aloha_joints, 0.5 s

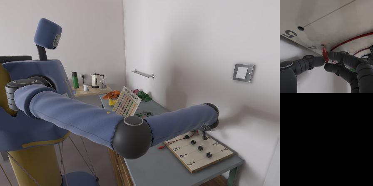R joints 84 38 -89 70 -46 28 -32, 1021 -135 46, 21 73 -65, -96 30 2, 1, tips 0 -15 158, 15 12 160, -15 6 159. Torso joints 561. Base. Camera 519 -889 566, 13 95 -29, 99 -14 -1
[1.458, 0.665, -1.556, 1.219, -0.799, 0.484, -0.558, 0.01, 0.000, -0.015, 0.158, 0.015, 0.012, 0.160, -0.015, 0.006, 0.159, 0.561, 0.000, 0.000, 0.000]

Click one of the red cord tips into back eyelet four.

[1.453, 0.664, -1.560, 1.202, -0.797, 0.503, -0.574, 0.00, 0.000, -0.014, 0.157, 0.015, 0.010, 0.159, -0.015, 0.007, 0.159, 0.561, 0.000, 0.000, 0.000]
